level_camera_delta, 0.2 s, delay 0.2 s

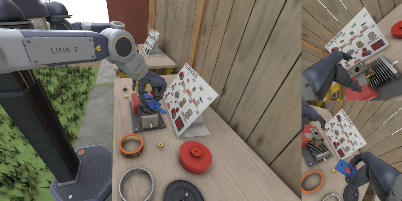R 3 275 409, 0 100 0, 80 0 60, 35, tips 15 22 124, 24 71 125, 7 71 125, -10 43 56, -22 42 51. L -42 374 700, 13 99 8, -97 14 -22, 94, tips 15 8 124, 24 -101 125, 6 -101 125, -10 -40 65, -21 -40 59. Base. Camera 606, 1 56 83, 100 -1 0

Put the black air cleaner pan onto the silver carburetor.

R495515555500507500485t502522494i498488497m499491497r500500500l500500500 L487466545499506503499t500500500i500500500m500500500r500500501l500500500 B500500500
